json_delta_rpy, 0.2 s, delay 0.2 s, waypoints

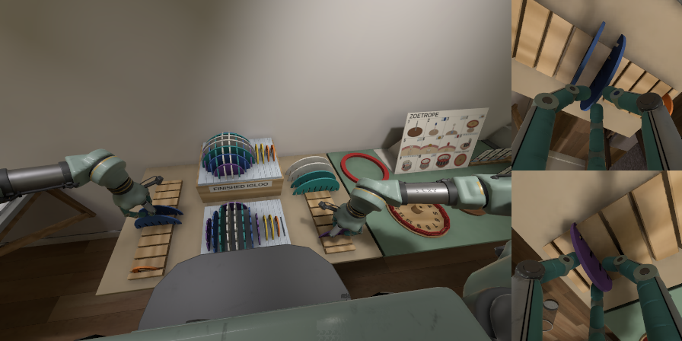R 318 -342 59, 0 0 -100, 50 -87 0, 35, tips 0 -30 146, 14 8 147, -26 16 146. L 440 348 119, 0 0 -100, -50 -87 0, 18, tips 0 17 146, 15 -9 146, -14 -8 146. Base. Camera 103 -9 682, 65 -7 -75, -11 -99 0

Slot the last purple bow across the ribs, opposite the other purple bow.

{"right": {"position": {"x": -0.8, "y": -0.1, "z": 0.6}, "grip": 0.22, "thumb": {"thumb_x": 0.0, "thumb_y": -0.6, "thumb_z": -0.3}, "index": {"index_x": -6.5, "index_y": -3.3, "index_z": -3.3}, "middle": {"middle_x": -0.1, "middle_y": 0.1, "middle_z": -0.1}}, "left": {"position": {"x": -0.5, "y": -0.1, "z": 0.3}, "rotation": {"roll": -0.1, "pitch": 0.1, "yaw": 0.3}, "thumb": {"thumb_x": 0.0, "thumb_y": -0.3, "thumb_z": -0.1}, "index": {"index_x": 0.1, "index_y": 0.0, "index_z": 0.0}, "middle": {"middle_x": 0.5, "middle_y": -0.5, "middle_z": -0.3}}, "base": {"forward": 0.2, "left": -0.1, "turn_left": 0.0}}
